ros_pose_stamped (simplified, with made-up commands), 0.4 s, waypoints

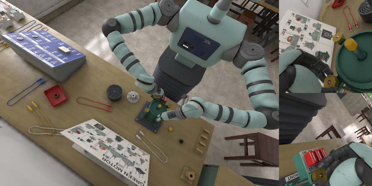R 371 -44 973, 0 -2 -100, -47 88 -2, 18, tips 12 25 104, 20 55 105, 5 55 104. L 464 55 973, -1 2 -100, -69 73 2, 17, tips 13 -25 104, 20 -55 105, 5 -55 104. Base. Camera 748 -42 1659, -44 -12 -89, -52 84 15
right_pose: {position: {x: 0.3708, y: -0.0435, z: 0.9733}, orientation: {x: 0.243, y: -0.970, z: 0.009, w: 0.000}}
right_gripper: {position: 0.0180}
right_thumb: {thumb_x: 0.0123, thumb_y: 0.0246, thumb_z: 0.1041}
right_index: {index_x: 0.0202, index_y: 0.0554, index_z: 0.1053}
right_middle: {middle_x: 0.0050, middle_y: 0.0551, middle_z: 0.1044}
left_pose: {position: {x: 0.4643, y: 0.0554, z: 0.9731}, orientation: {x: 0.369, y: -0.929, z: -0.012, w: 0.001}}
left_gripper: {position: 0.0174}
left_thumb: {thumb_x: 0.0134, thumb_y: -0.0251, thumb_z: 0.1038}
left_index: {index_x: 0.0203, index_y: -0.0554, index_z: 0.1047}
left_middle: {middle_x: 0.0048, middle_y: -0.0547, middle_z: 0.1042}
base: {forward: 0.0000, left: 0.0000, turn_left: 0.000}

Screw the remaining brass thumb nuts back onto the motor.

right_pose: {position: {x: 0.3703, y: -0.0432, z: 0.9742}, orientation: {x: -0.127, y: -0.992, z: 0.005, w: 0.000}}
right_gripper: {position: 0.0026}
right_thumb: {thumb_x: 0.0143, thumb_y: 0.0430, thumb_z: 0.0980}
right_index: {index_x: 0.0191, index_y: 0.0463, index_z: 0.1022}
right_middle: {middle_x: 0.0050, middle_y: 0.0479, middle_z: 0.1018}
left_pose: {position: {x: 0.4658, y: 0.0545, z: 0.9741}, orientation: {x: 0.004, y: -1.000, z: -0.005, w: 0.000}}
left_gripper: {position: 0.0024}
left_thumb: {thumb_x: 0.0144, thumb_y: -0.0414, thumb_z: 0.0983}
left_index: {index_x: 0.0189, index_y: -0.0470, index_z: 0.1022}
left_middle: {middle_x: 0.0049, middle_y: -0.0477, middle_z: 0.1018}
